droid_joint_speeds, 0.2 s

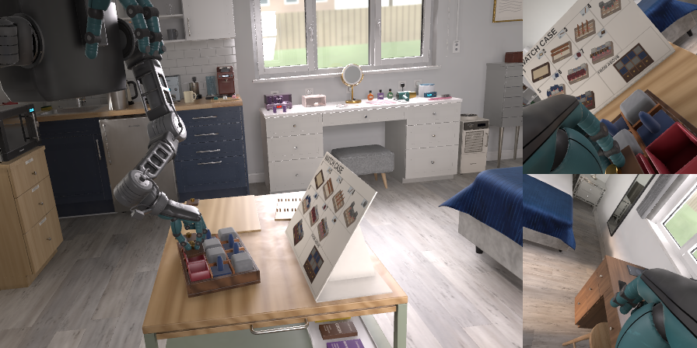R joints 77 67 -49 89 -108 83 -163, 598 -448 606, 0 0 -100, 100 0 0, 96, tips 15 -12 123, 21 106 124, 4 106 125, -13 107 122. L joints 23 -7 -75 68 -21 -101 105, 393 -58 101, 5 18 -98, -79 -59 -15, 8, tips 15 -32 124, 24 -53 125, 7 -56 126, -10 -42 59. Torso joints 568. Base. Camera 1032 -936 590, -42 87 -28, 91 41 -7

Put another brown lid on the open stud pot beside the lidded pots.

[0.00, 0.00, 0.00, 0.00, 0.00, 0.00, 0.00, 0.00, 0.000, 0.000, 0.000, 0.000, 0.000, 0.000, 0.000, 0.000, 0.000, 0.000, 0.000, 0.000, 0.32, 0.08, -0.43, 0.02, 0.57, -0.10, 0.29, 1.00, 0.000, 0.000, 0.000, 0.000, 0.000, 0.000, 0.000, 0.000, 0.000, 0.000, 0.000, 0.000, 0.001, 0.000, 0.000, 0.00]
